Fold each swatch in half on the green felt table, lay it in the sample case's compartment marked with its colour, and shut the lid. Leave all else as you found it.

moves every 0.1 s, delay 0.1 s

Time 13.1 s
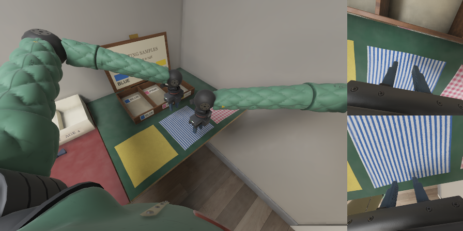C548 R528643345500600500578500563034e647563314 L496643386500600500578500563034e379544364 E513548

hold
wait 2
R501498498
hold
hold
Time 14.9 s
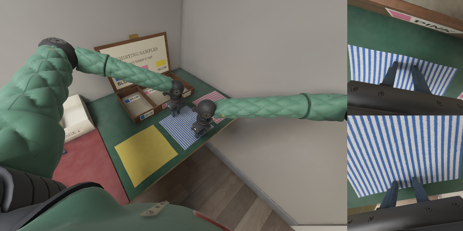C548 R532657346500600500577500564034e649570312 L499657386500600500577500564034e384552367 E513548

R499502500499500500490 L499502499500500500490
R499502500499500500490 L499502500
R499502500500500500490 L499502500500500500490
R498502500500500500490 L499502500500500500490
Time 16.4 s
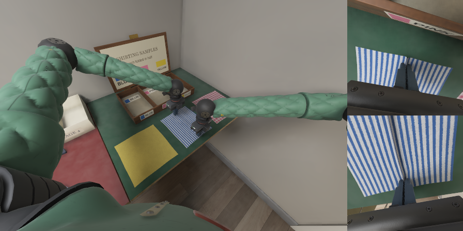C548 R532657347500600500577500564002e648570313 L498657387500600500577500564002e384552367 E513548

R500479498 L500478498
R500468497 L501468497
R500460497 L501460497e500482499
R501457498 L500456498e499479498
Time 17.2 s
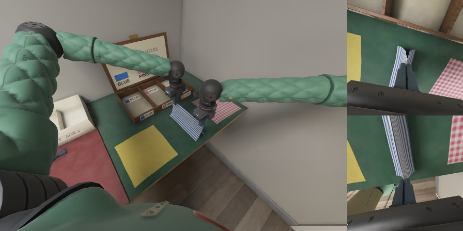C548 R531629345500600500577500564002e650555311 L497630385500600500577500564002e378538363 E513548

R484505486 L484505486
R480519482 L480519483
R478526481e483518515 L478527481
R478528481e480519516 L478527481e486514494
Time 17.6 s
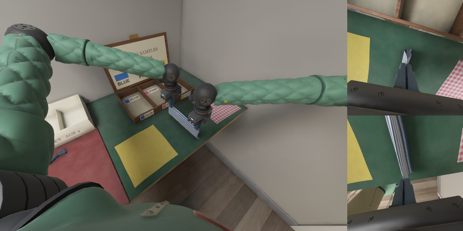C548 R523636339500600500577500564002e645559317 L490636379500600500577500564002e371542359 E513548

R478527481 L479526481e487511494
R479526480 L479525480
R480525481 L480525481500500501500
R481522482 L482522483
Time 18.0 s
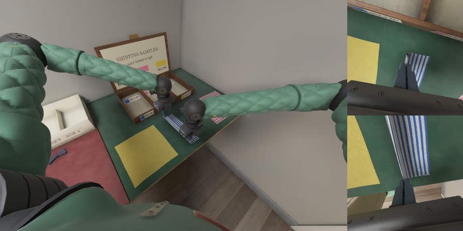C548 R514648331500600500577500564002e637568323 L481648371500600500577500564002e364547355 E513548

R486517486 L485517486
R490512490 L489512490
R496504495 L496504495
R499501497
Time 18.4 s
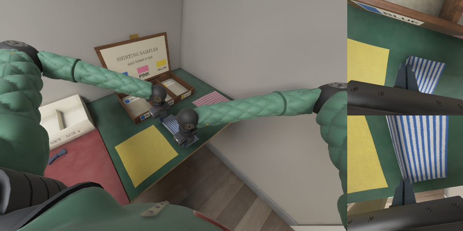C548 R510653327500600500577500564002e632573325 L476654367500600500577500564002e361550353 E513548

hold
L501499499
R500498499 L500498499
R500492499 L500492499
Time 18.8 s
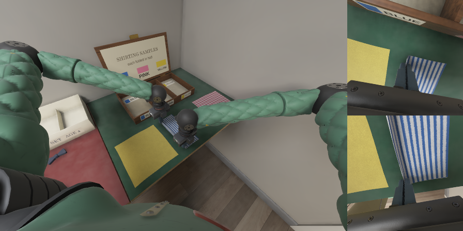C548 R509653327500600500577500564002e632573325 L476654367500600500577500564002e360550353 E513548

R501483499 L501483499
R501471499 L501471499e500486499
R501461499 L501461498e498481497
R501455500 L501454499e495481495
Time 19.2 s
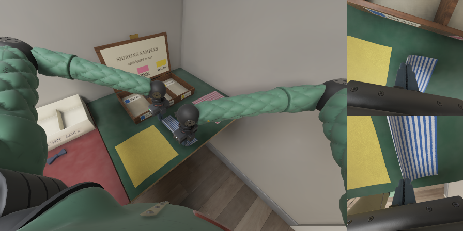C548 R509642327499600500577500564002e633566326 L476642367500600500577500564002e358544351 E513548

R500453501 L500453501500500500500e494482494
R497451505 L498451506e494481493
R493452509 L494452510500501500500e491483491
R488458515500501499500 L490457516e492487491
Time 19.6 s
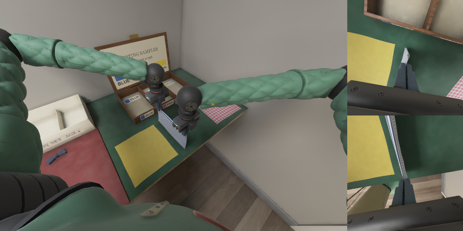C548 R508622329499600500577500564002e632553327 L474622370500600500577500563002e354536347 E513548

R484464521 L486464522e491489491
R479474528500501500500 L480474529500501500500e489495490
R474484534 L475484535e490500491
R472492538500501500500 L472492539
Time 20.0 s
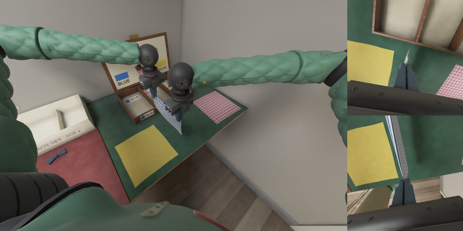C548 R499611341500600500578500563002e623546332 L466611382501600500578500562002e349533342 E513548

R470495540 L471494542
R470496540 L471495541501501501500
R469496540501501501500 L470495541e497503498
R470496539 L472496539e501502501
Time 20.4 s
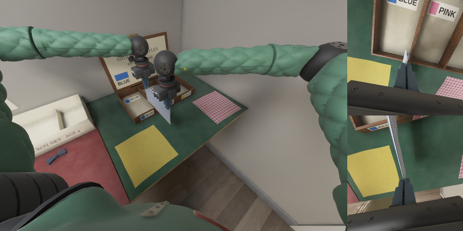C548 R486609359501600499578500562002e610546339 L454609400500600500579500562002e345534338 E513548

R470497539 L472497540501501500500e500503501
R472499538 L472499539
R472501538501501500500 L473500538
R472503538 L473501538
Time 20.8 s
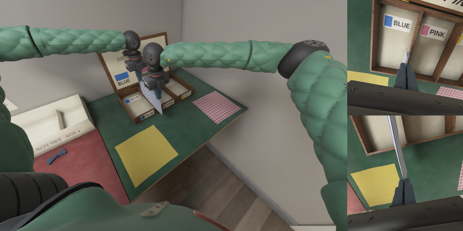C548 R473609376500600499579500561002e595547344 L441610418501600500579500561002e344536337 E513548

R474503536 L474501537e509503509
R475502535 L475501535
R477501532 L477500532
R482501525 L483500525
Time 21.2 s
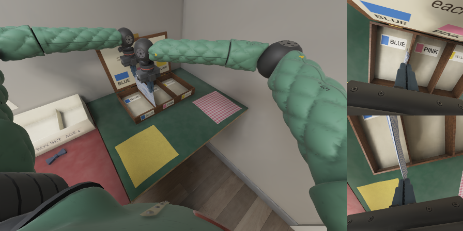C549 R462610391501600499579500561002e580548347 L430611433501600500579500561002e346536339 E513548

R489500515 L490500515
R496499507 L496498507500501501500
hold
hold
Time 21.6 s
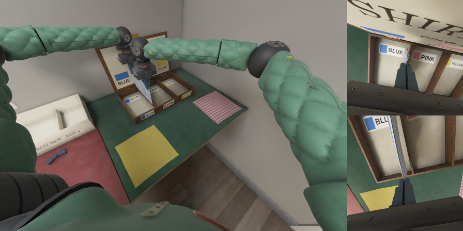C549 R459611396500600500579500561002e576549348 L427611438500600500580500560002e348537340 E513548

hold
R500499499
hold
hold
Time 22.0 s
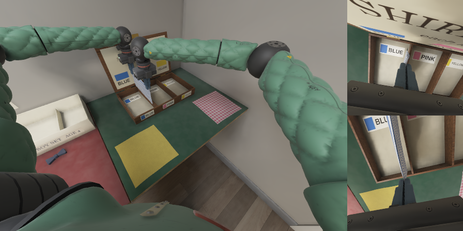C549 R459611396500600500579500561002e576549348 L427611438500600500580500560002e347537340 E513548

hold
L501498498
R501500498 L501500498
R501505498 L500505498
R501513499 L500512498
